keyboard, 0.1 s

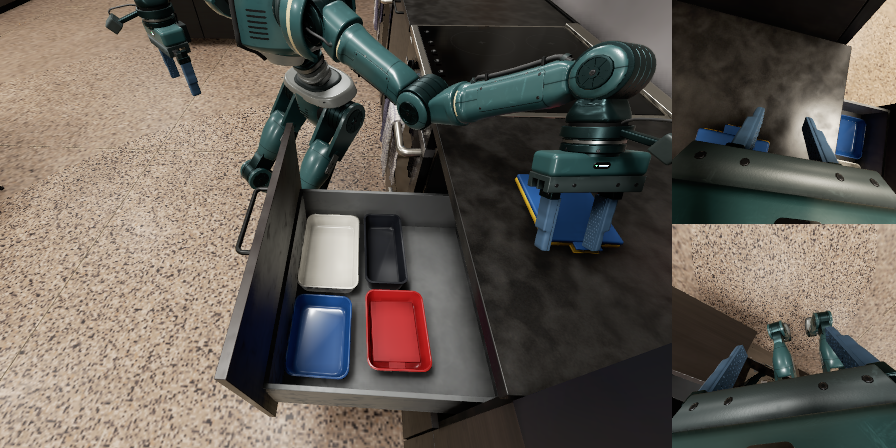R -370 344 724, 0 100 0, -66 0 75, 110. L 318 340 241, 2 85 -53, -100 5 4, 54. Camera 787, -1 78 63, 100 1 0

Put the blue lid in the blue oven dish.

L> d14 f2 w4 e1 j1
